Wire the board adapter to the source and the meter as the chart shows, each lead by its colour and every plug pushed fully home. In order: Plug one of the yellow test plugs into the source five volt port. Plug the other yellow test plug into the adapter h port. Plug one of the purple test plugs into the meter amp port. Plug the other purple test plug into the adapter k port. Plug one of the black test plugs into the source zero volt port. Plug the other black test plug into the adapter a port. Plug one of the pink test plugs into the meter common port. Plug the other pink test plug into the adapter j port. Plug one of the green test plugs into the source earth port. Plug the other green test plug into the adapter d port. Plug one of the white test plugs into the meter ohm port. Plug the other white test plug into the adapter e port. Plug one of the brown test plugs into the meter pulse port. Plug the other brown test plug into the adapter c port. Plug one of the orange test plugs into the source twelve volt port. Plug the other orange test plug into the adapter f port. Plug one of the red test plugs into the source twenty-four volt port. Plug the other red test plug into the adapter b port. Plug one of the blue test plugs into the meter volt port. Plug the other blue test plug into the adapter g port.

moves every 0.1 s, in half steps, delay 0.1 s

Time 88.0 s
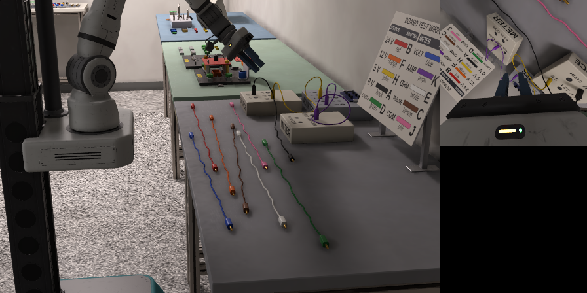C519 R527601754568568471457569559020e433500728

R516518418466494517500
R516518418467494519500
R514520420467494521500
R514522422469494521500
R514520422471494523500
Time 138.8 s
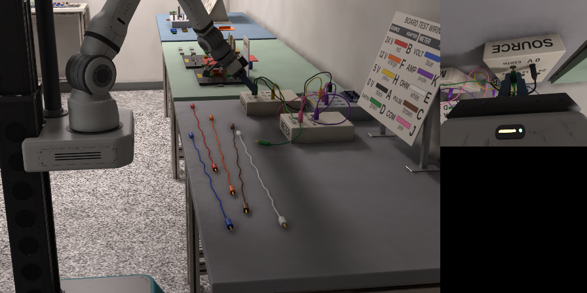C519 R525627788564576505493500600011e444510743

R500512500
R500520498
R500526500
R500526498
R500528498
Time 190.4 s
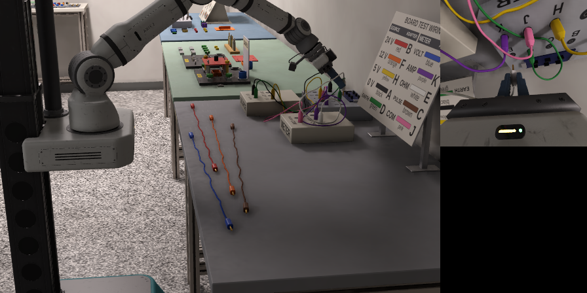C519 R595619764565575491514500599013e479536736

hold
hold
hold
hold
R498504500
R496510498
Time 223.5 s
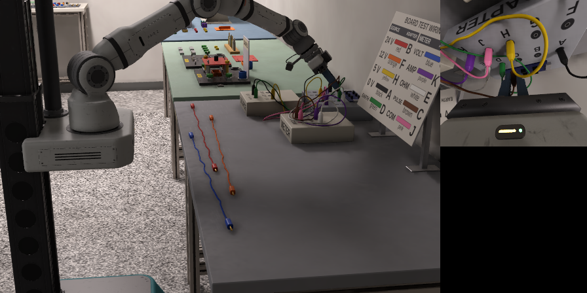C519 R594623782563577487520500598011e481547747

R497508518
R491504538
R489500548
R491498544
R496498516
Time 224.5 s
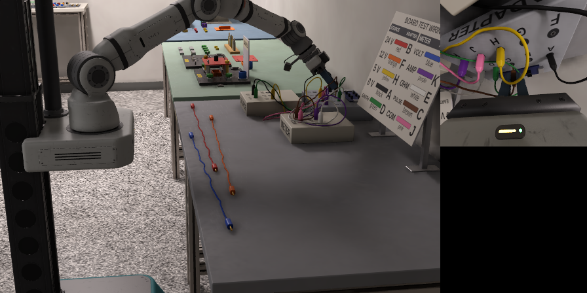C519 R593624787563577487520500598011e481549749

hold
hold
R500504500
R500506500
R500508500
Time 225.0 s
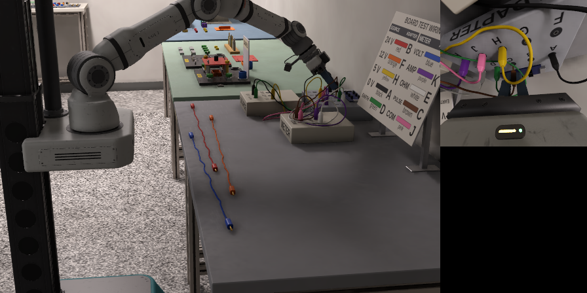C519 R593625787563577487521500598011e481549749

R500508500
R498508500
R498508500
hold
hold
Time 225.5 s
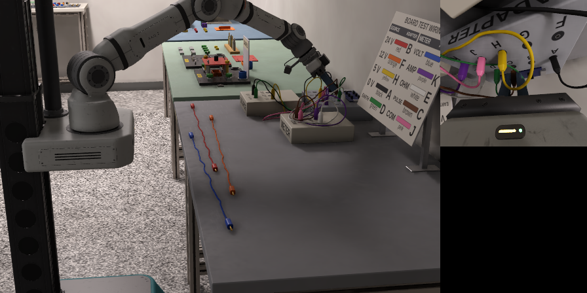C519 R593626787563576487521500598011e481550749

hold
R500512500
R498520500
R498528500
R498526500
R498530500
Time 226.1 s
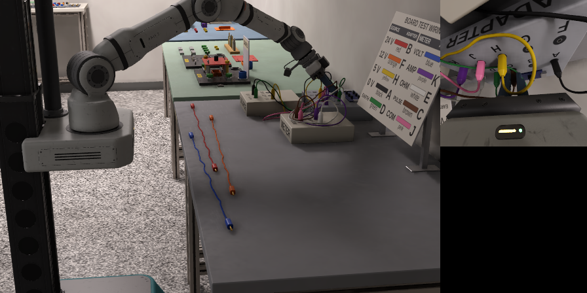C519 R593628787564576487521499598011e482551750

R500532500
R500528500
hold
hold
R500514498
R500506498
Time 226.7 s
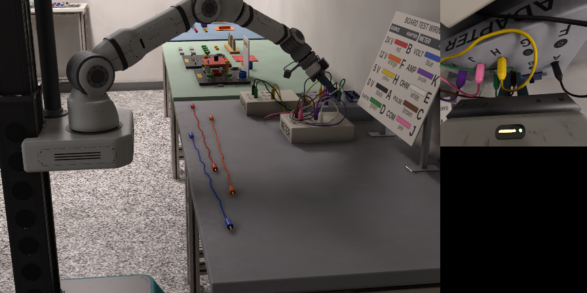C519 R593630787564576487521500598011e482552750

R500500498
R500496498
hold
hold
R498498500498500498510
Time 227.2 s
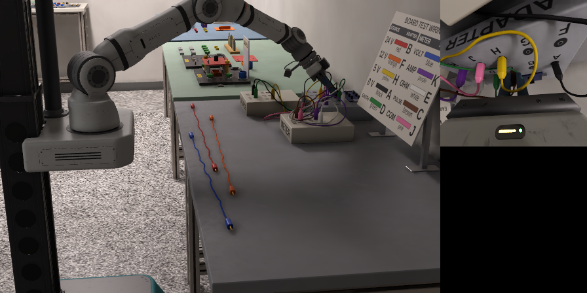C519 R593630787563577487520500598011e482551749

R498500500498500498509
hold
hold
R500504498
hold
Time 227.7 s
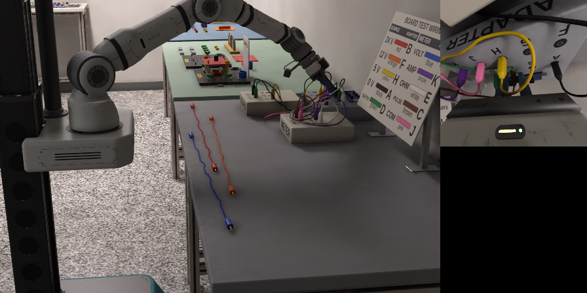C519 R593629787563576487520500598020e482551750

hold
hold
hold
R496470502500500502500
R490436502498498504500
R480406497492490508500
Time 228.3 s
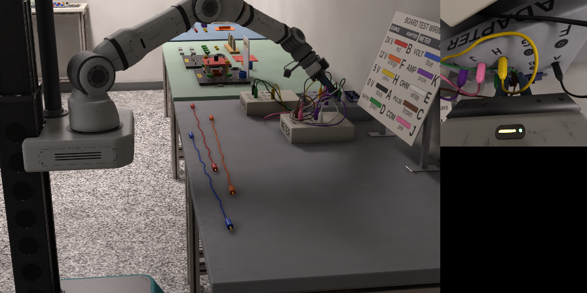C519 R593628787562577486521501598020e481550750

R470400489486482516500
R457402473483478521500
R445414456483478521500
R434434438483478521500
R428454426481478521500
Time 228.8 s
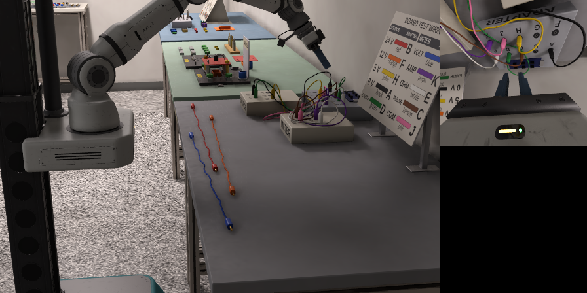C519 R584604781554583486504514599020e474534744

R424474418481478523500
R423488412481480523500
R423500408481480523500
R423510408481478523500
R425516408483478523500
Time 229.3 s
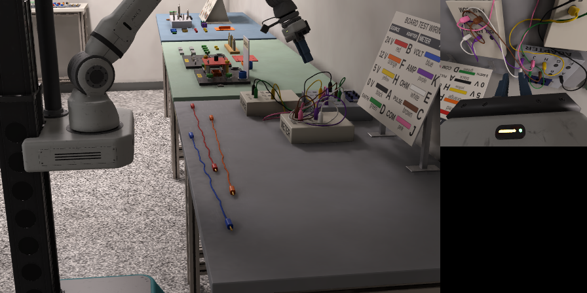C519 R564597759541589480481529594020e461516732

R427520406483478521500
R429522406481478521500
R431522404481478523500
R435520402481480523500
R437520400481480523500
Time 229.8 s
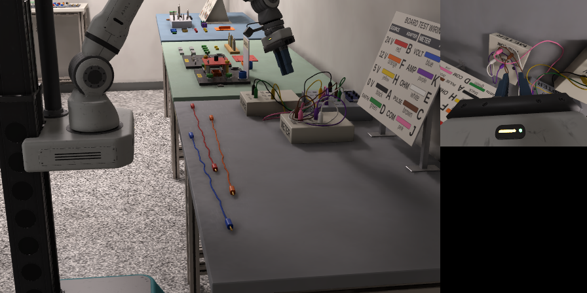C519 R545602734529592473455538581020e451506721

R439520400481478521500
R441520398481478521500
R445518396481478523500
R449518395481480523500
R451518393481480521500
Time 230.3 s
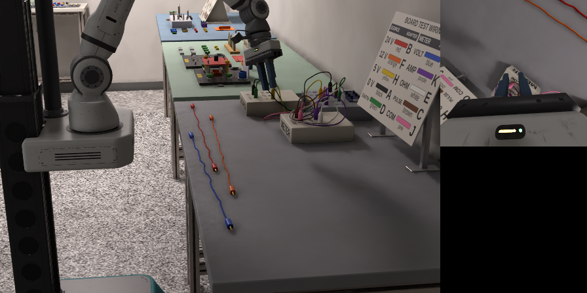C519 R530607707517591462433540563020e444502713

R453518393481478521500
R455518393481478521500
R459518391481478521500
R463518389481478521500
R465518389481478521500
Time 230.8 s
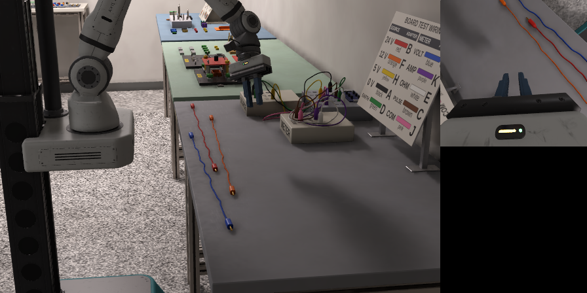C519 R518612679510586449415534541020e442500705

R467518389481478521500
R469518389481478521500
R469520389481478521500
R469524389481478521500
R471528391481478521500
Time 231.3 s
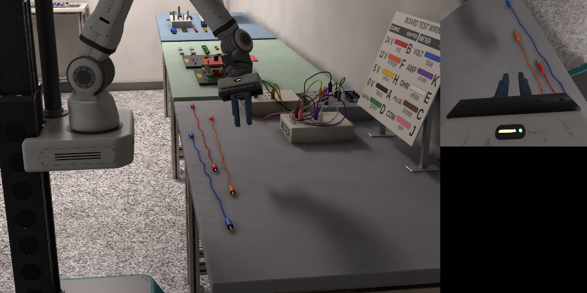C519 R509617649506577437404521518020e445502696

R473534393481478521500
R475544399481478519500
R479552409483480519500
R488554434486486514500
R497550460492492508500
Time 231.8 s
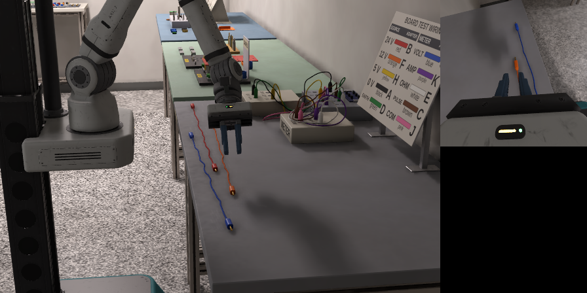C519 R502627622506567426400504496020e453509683

R500532484496496502500
R500512496498498500500
hold
hold
R501508482
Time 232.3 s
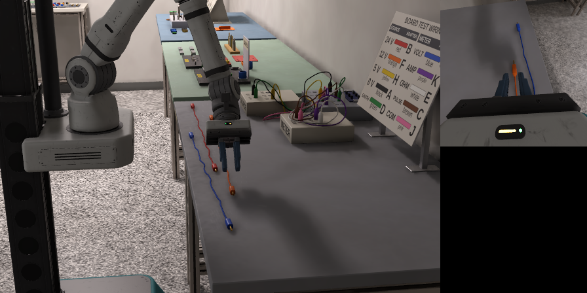C519 R501634617506564424400500492020e459514678

R501516464
R503528456
R503534460
R501532474
R500526486
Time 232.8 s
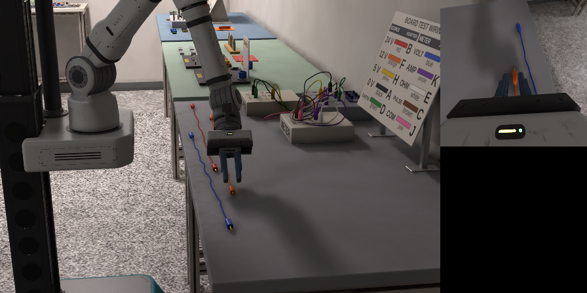C519 R502640608506565424400500492020e462518672

R500514496
hold
hold
hold
R500500500500498500480
hold
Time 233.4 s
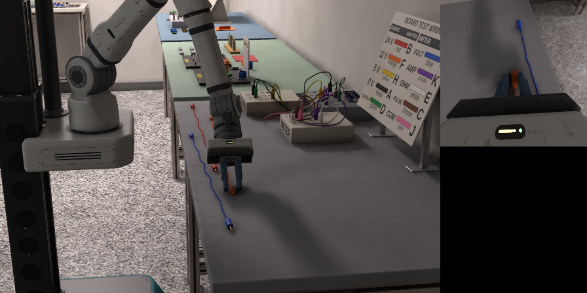C519 R502643607507564424400500492020e464521670

hold
hold
hold
hold
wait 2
R500470502500502494500
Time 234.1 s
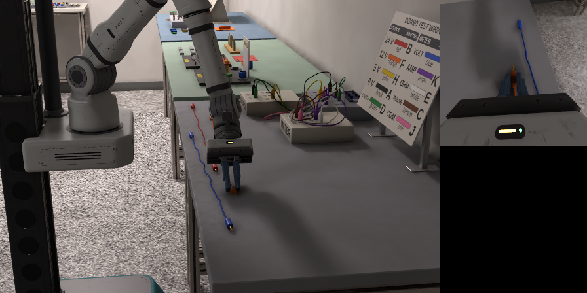C519 R502643607507564424400500491011e464521669

R502440506502504488500
R503414518505508480500
R509406532507510472500
R513408550507510468500
R516416566509510468500
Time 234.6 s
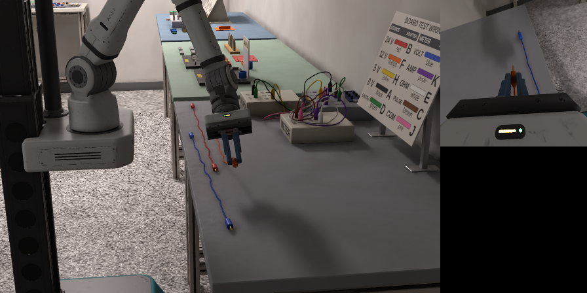C519 R503625612514565426402518497011e452510677

R518430580511510470500
R521440589513510470500
R521452597515510470500
R523462601515510470500
R523470603515510472500
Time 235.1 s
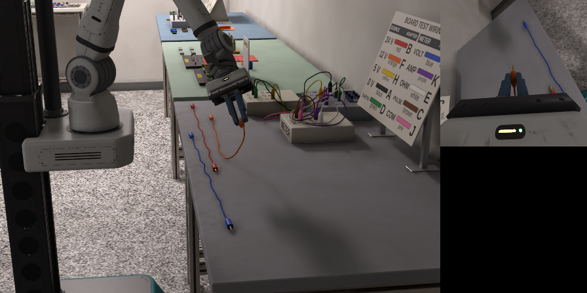C519 R508608635527568431411545510011e436499692

R525476607517510471500
R523482607519510471500
R523486607519510473500
R525488609521510473500
R525490611523510473500
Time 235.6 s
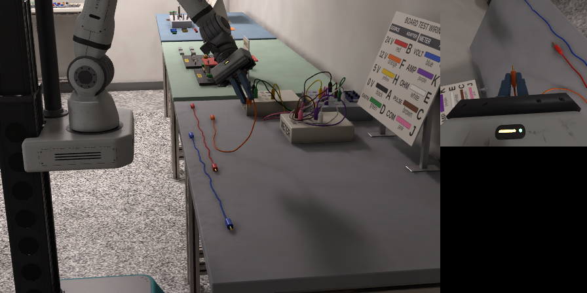C519 R514602663538570439427563526011e427495702

R523490609523510475500
R525490609523510477500
R525490611525510477500
R525490611525510477500
R523488609527510479500
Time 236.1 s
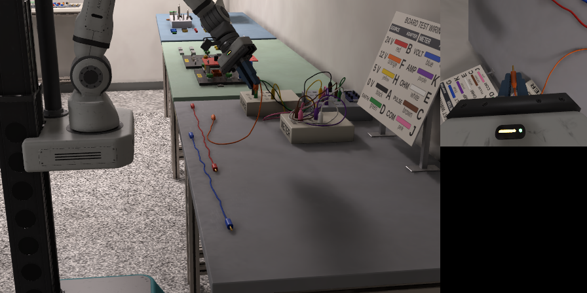C519 R520599693549572450446569547011e424495707

R525490611527510481500
R525490611527510481500
R525490611530510483500
R523490611532512483500
R523490611532512485500
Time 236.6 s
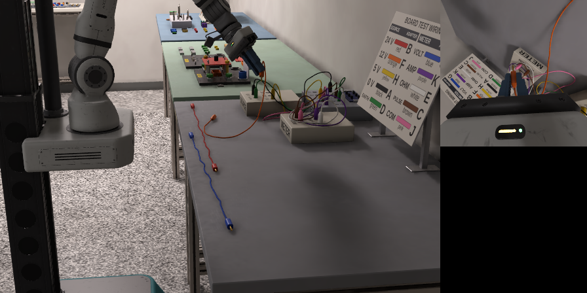C519 R526596722557574464463562569011e425495713

R523490613530510487500
R523492613530510487500
R523496611532510487500
R523500611534510489500
R521504611534510493500
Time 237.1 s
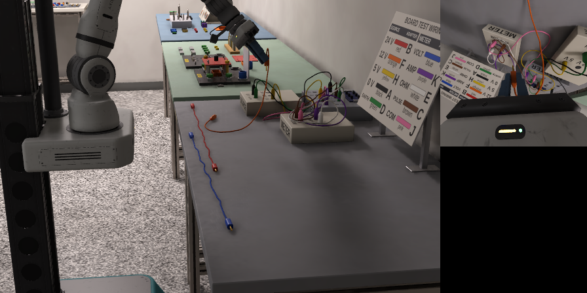C519 R531594752563575478478543587011e430498721

R521508611534510493500
R521518611534510495500
R521530607534508495500
R519548600534508497500
R516564586532510499500
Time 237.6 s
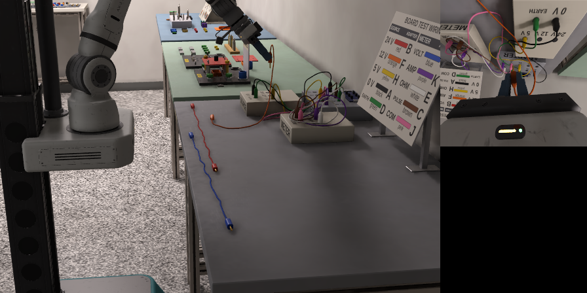C519 R536599782565576496489515598011e438503732

R512580562524508499500
R507590540514504500500
R505580520506500500500
R502560510
R500532504
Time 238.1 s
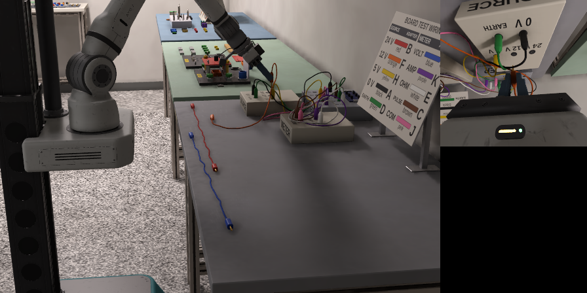C519 R539619794565576504494500600011e448513744

R498512502
hold
hold
R498504500
R496510502
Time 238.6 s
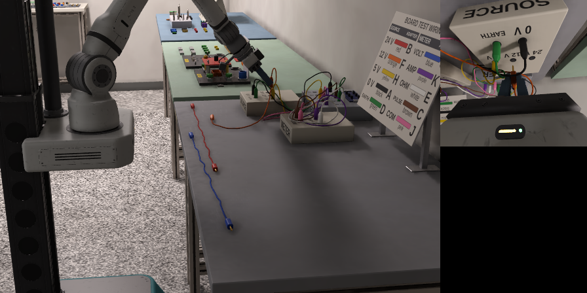C519 R538622795565576504493500600011e450515746

R496514502
R498514500
R498512500
R500512500
R500510500
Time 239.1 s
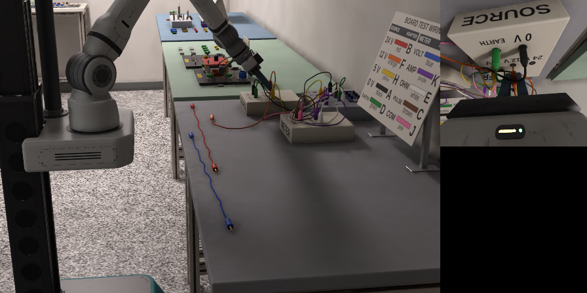C519 R538626795565576504494500600011e451516747

R500510500
hold
hold
hold
R500512500
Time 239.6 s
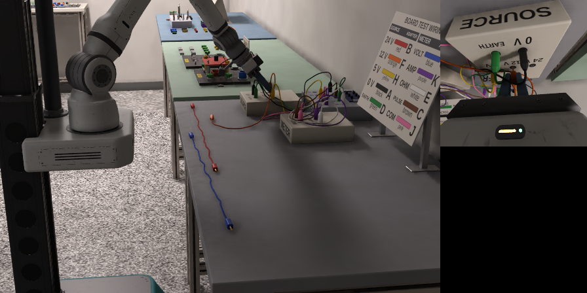C519 R538627795565576504494500600011e451517748

R500520500
R500526500
R500526498
R500530498
R500530500
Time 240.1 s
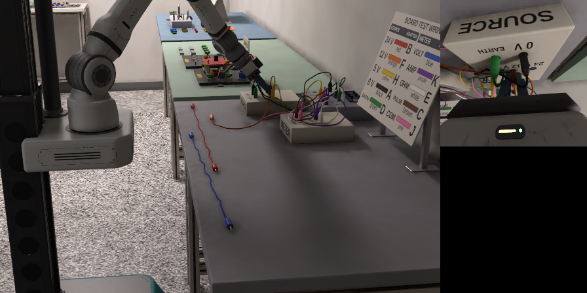C519 R538629795566575505493500600011e453518749

R500528500
hold
hold
R500532500
R500536500
R500536500
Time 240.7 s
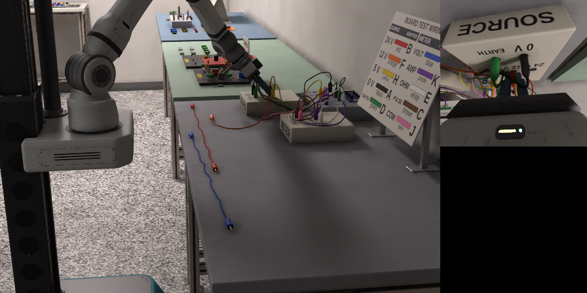C519 R538630795567574504494500600011e453519749

hold
hold
hold
R500516500
R500504500
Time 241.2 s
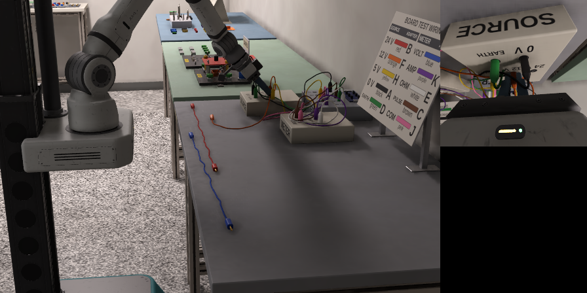C519 R538631795567574505494500600011e453519750

R500498500
R498494500
hold
hold
R498496500500500498510
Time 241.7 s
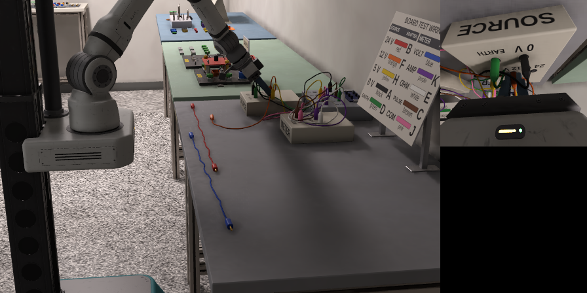C519 R538631795565576504493500600011e453518749

R498498500500500500509
hold
hold
hold
hold
hold
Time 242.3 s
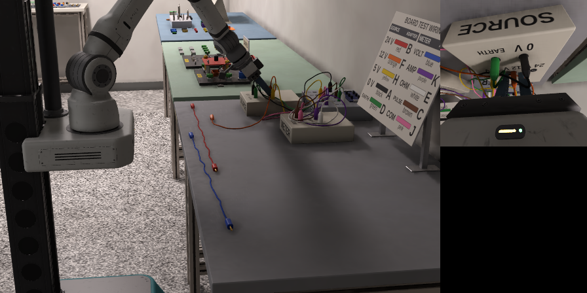C519 R538630795565576504493500600020e453518749

R496474500
R490448498502502500500
R486438496510510508500
R488446498517518518500
R488450498519520521500
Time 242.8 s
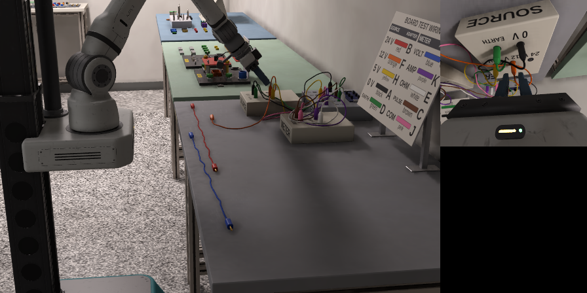C519 R536620795562579505498495600020e449514745

R484450496521522523500
R480450495521522523500
R478454491521522523500
R474456489521522521500
R470458485521522523500
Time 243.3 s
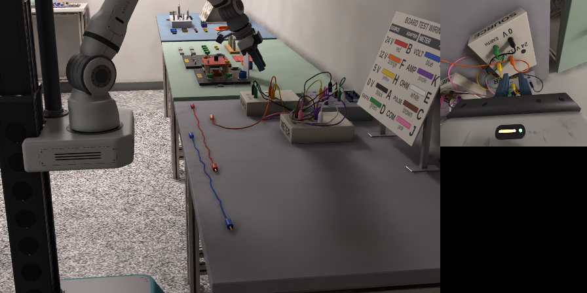C519 R531608793545589510521479596020e444508738

R465464481521520523500
R463470477521520523500
R461478471521522523500
R459484471521522523500
R457494469521522523500
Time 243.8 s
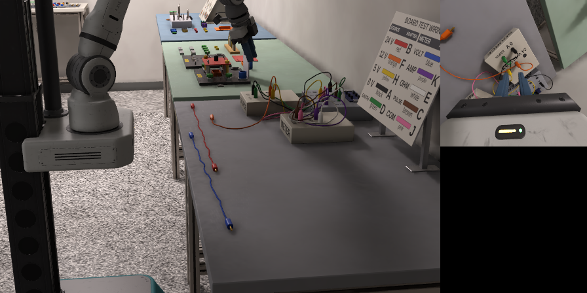C519 R521600787529594520544469584020e438502729

R457500467521520521500
R459504467521520521500
R459510467519522523500
R461514467519522523500
R461516467521520523500
